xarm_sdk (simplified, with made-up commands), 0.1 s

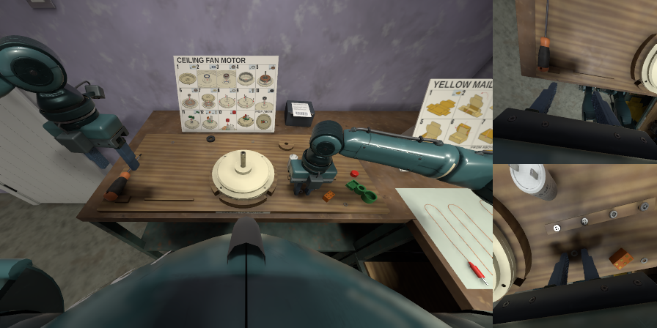R 387 -173 28, 1 0 -100, -1 -100 0, 25. L 368 303 176, 1 0 -100, -7 -100 0, 66. Base. Head 0 48. Camera 108 0 464, 67 0 -74, 0 -100 0
right.set_servo_cartesian([386.9, -172.9, 28.1, 180.0, -0.3, -0.5])
right.set_gripper_position(189)
left.set_servo_cartesian([368.4, 303.0, 175.7, -179.7, -0.3, -3.8])
left.set_gripper_position(508)
base.move(0.0, 0.0, 0.0)
head.move(0.0, 48.1)

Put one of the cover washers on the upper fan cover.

right.set_servo_cartesian([387.0, -172.9, 27.1, 180.0, 0.2, -1.0])
right.set_gripper_position(0)
left.set_servo_cartesian([368.5, 302.9, 175.7, -179.7, -0.3, -3.8])
base.move(0.2, -0.2, 0.0)
head.move(-0.1, 48.0)
